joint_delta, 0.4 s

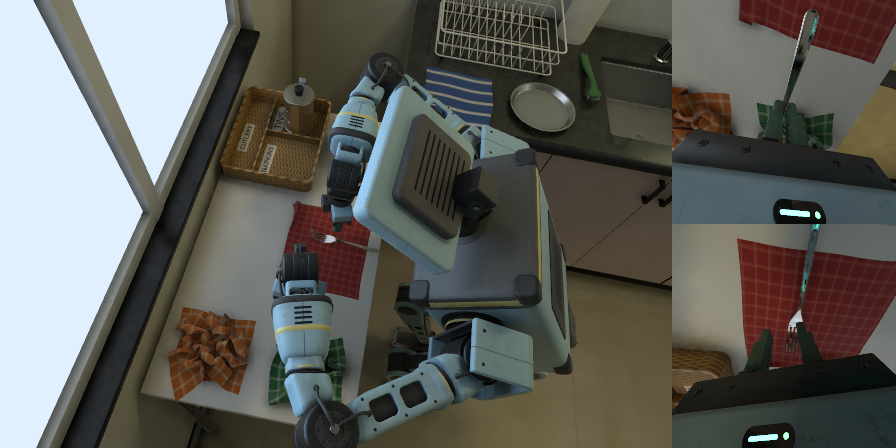R joints 139 32 -97 122 -78 85 70, 407 -98 71, 1 -1 -100, -32 95 -1, 34. L joints 140 41 -97 117 103 -88 -16, 450 158 84, 0 -1 -100, -100 1 0, 6. Torso joints 310. Base. Camera 369 554 1183, 3 -50 -87, -98 -19 7

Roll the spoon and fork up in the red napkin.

R517465482542505462732500 L501500501501501499499499 T499 B500500500
